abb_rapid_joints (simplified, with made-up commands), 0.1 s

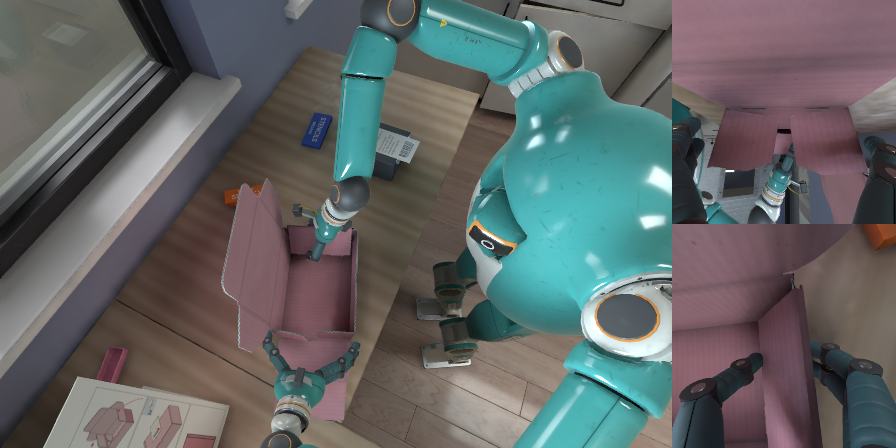R joints 127 29 -128 105 -101 40 25, 493 -37 30, 40 0 -92, -12 -99 -5, 42, tips 0 -31 145, 12 28 146, -12 29 146. L joints 59 62 -56 75 -43 72 -4, 488 192 40, -13 -83 -54, 98 -17 3, 126, tips 0 92 134, 12 -91 136, -12 -91 136. Torso joints 473. Base. Camera 406 337 824, 3 -47 -88, -100 1 -4
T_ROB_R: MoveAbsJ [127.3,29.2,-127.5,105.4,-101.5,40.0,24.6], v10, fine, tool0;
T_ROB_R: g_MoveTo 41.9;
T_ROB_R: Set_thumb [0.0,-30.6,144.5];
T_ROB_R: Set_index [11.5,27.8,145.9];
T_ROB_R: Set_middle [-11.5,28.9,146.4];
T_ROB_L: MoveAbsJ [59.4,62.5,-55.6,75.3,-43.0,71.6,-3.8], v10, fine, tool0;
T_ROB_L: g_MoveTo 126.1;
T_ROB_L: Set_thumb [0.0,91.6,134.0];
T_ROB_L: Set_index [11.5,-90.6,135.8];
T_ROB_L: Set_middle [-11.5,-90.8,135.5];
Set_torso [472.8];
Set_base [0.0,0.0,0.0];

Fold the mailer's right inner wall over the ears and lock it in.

T_ROB_R: MoveAbsJ [126.9,29.0,-127.9,105.0,-101.3,40.2,24.3], v60, fine, tool0;
T_ROB_R: g_MoveTo 26.9;
T_ROB_R: Set_thumb [0.0,-24.3,144.3];
T_ROB_R: Set_index [11.5,26.7,145.9];
T_ROB_R: Set_middle [-11.5,26.8,146.1];
T_ROB_L: MoveAbsJ [58.5,63.8,-55.5,78.7,-42.9,67.4,0.0], v150, fine, tool0;
T_ROB_L: Set_thumb [0.0,95.9,130.6];
T_ROB_L: Set_index [11.5,-94.9,133.1];
T_ROB_L: Set_middle [-11.5,-95.2,132.9];
Set_base [0.0,0.2,0.0];
